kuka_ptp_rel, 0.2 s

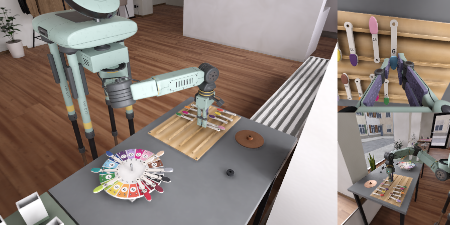R joints 32 110 -83 105 -69 91 62, 659 192 46, 0 0 -100, 21 -98 0, 17. Torso joints 551. Base. Camera 1204 -535 690, -61 57 -55, 68 73 -1

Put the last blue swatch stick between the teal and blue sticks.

PTP_REL {A1 4.53, A2 0.61, A3 2.46, A4 2.17, A5 1.30, A6 1.18, A7 -2.13}
GRIP(11.9)
